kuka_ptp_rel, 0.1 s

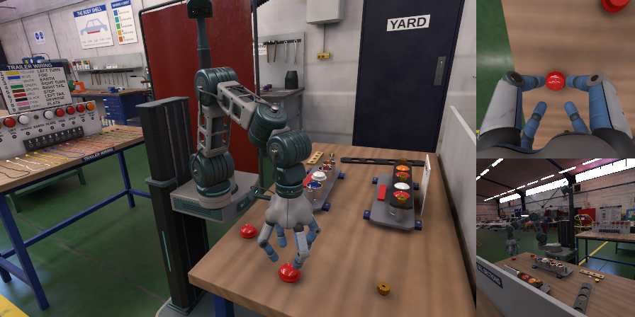R joints 59 -35 9 112 0 59 -69, 455 -283 76, 0 0 -100, 71 71 0, 58, tips 0 -39 158, 38 0 158, 0 38 158, -39 0 158. Torso joints 537. Base. Camera 642 -802 524, -48 80 -35, 87 49 -7

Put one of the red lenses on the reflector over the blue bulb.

PTP_REL {A1 0.04, A2 -0.02, A3 1.06, A4 0.90, A5 0.00, A6 -1.95, A7 -0.02}
GRIP(57.7)
